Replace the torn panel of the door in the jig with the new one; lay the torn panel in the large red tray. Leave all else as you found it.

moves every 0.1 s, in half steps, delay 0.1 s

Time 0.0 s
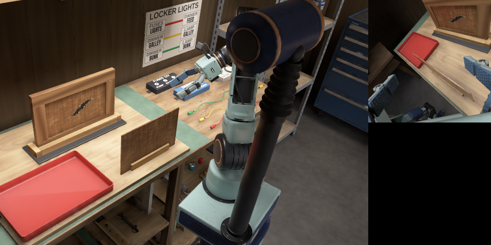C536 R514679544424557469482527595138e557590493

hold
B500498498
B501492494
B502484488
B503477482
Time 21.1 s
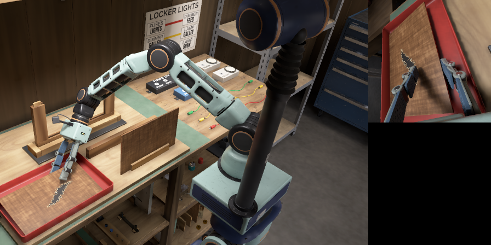C536 R421743494475572435431534564055e502634524

hold
hold
R503486502500502500490
R506466509
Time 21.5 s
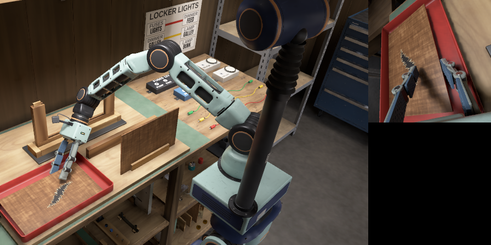C536 R421743495475572435431534564055e502635524

R512440517
R525426524500500503500
R542422531498500509500
R558428536498500513500
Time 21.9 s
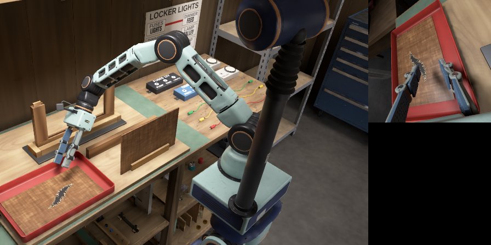C536 R424729499473571436431532565045e507626524

R570436540496502515500
R574440541497502518500
R577440541497502518500
R577442541497500518500
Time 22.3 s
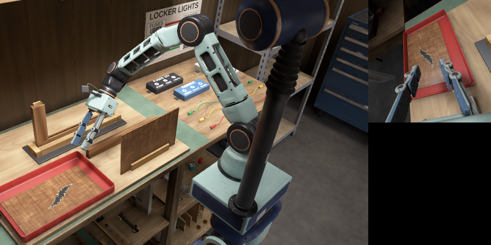C536 R438717507464567435429526566045e524611527

R579446542497500518500
R583452543495500516500
R585458544495500516500
R588464546496500515500
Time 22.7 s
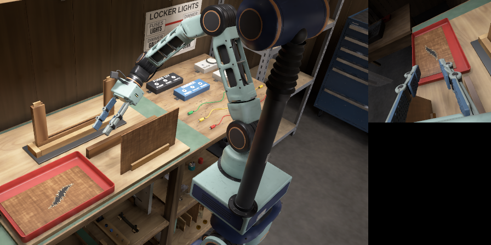C536 R458704517453559435427516567045e540602528

R589472547496500515500
R589480547496500515500
R591488549496500515500
R594494551498500513500
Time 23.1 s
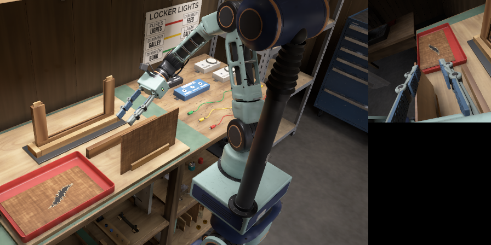C536 R475699526447553434427510567045e552597528

R594500551498500513500
R591506549497500510500
R588510546497500510500
R579510542498500509500
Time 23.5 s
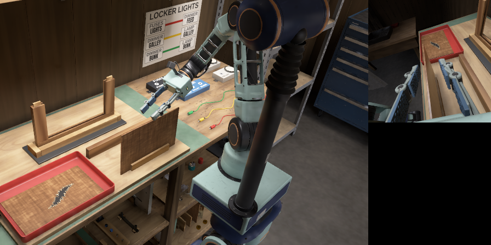C536 R497698538440546434427503568045e561598532

R560508533498500506500
R540504523499500504500
R519502512
R506502502500498500500
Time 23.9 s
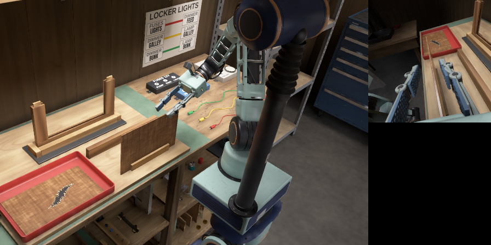C536 R509699544437542434428500569045e566601537

R500502500
hold
R500502500
R496512502
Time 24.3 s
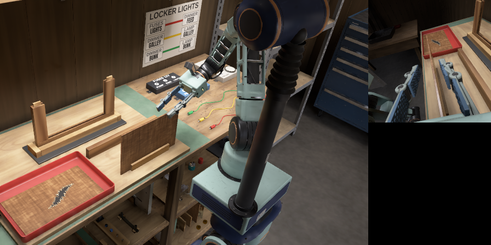C536 R509700544438542434427500568045e566601538

R495524504
R495538504
R496546502e502524531
R497544500
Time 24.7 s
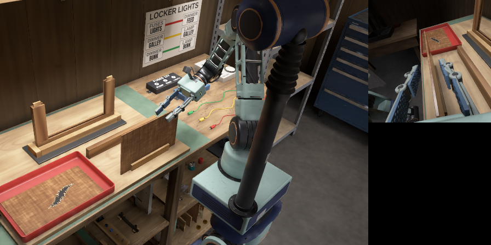C536 R508706545438542434427500568045e565604542

R502532501
R500516500
hold
R500500500
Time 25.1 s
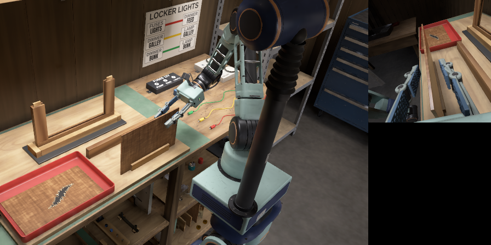C536 R508712545438542434427500568045e565608547

R500500500501500498460
R500500500500500500460
R500500500500500500460
R500500500500500500466
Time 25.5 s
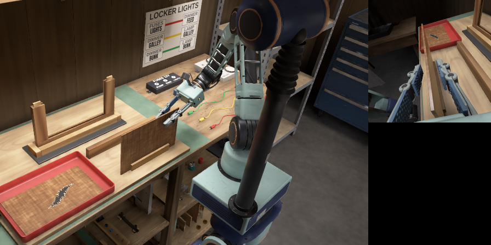C536 R508712545438542434427500568028e565608546

R500500500
hold
hold
hold
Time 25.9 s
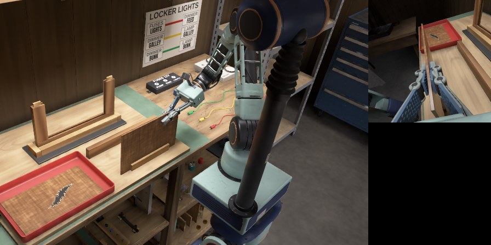C536 R508712545438542434427500568004e565608546

R499498502
R499484502
R499464502
R497440500
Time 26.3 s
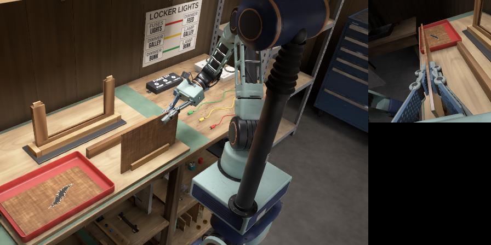C536 R508711545439542434427501568004e565607546

R492424501
R474418505
R453422509
R432430514
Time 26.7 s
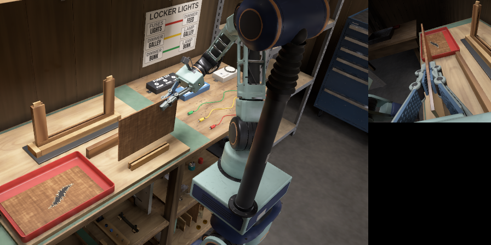C536 R506696546438543434427500568004e565600536

R417438517
R413444519
R414444521
R414442521
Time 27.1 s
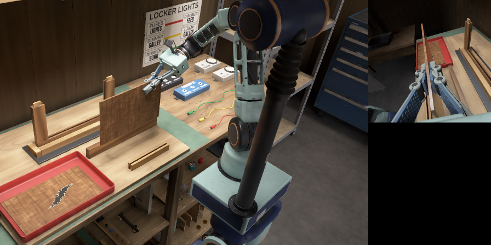C536 R486680550439543434426500568004e561598532

R414440518
R413442519
R416444519
R413444519
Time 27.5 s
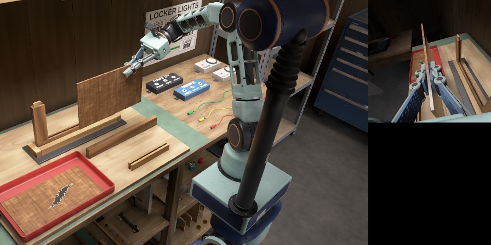C536 R470669554439543434427500568004e555600533

R413444522499502502500
R413450529
R413460539
R419476547
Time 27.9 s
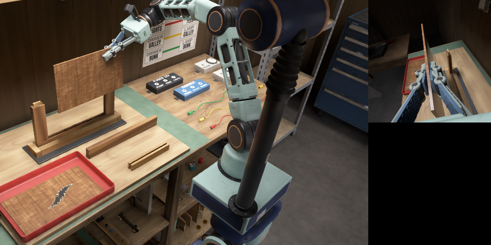C536 R451657559439543434426501568004e546606538

R430488553
R449498547
R466502535
R481502518
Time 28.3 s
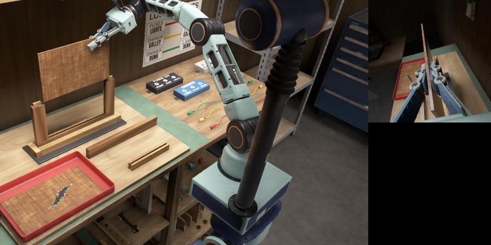C536 R435654569439543434427500568004e535620547

R495500506499500502500
hold
hold
R498508499502502501500
